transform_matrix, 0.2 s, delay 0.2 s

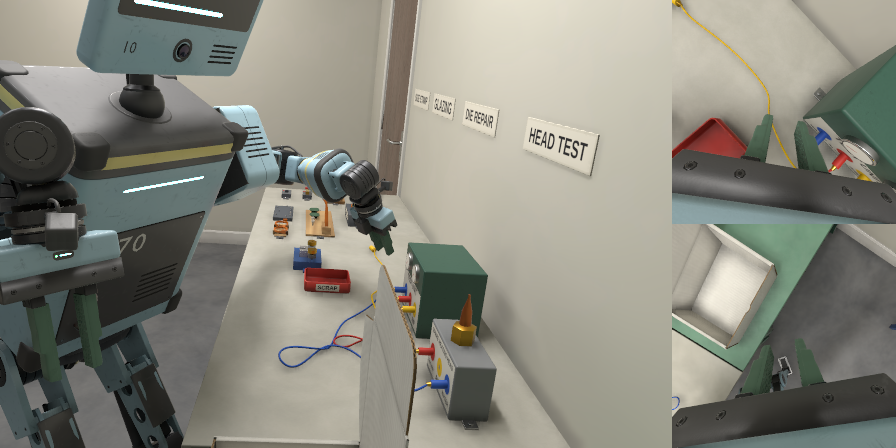R 397 -339 1069, 25 -5 -97, -19 -98 0, 28. L 302 577 934, 18 46 -87, 93 -36 0, 29. Base. Camera 848 -629 1367, -48 83 -28, 85 51 8
right matrix: 0.949 -0.192 0.249 0.397 -0.186 -0.981 -0.046 -0.339 0.253 -0.002 -0.967 1.069; gripper: 0.028
left matrix: 0.315 0.933 0.176 0.302 0.812 -0.361 0.459 0.577 0.492 -0.002 -0.871 0.934; gripper: 0.029
base: 0.000 0.000 0.000

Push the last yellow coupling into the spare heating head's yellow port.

right matrix: 0.949 -0.192 0.250 0.397 -0.186 -0.981 -0.047 -0.339 0.254 -0.002 -0.967 1.070
left matrix: -0.067 0.997 -0.049 0.242 0.866 0.082 0.493 0.677 0.496 -0.009 -0.868 0.938
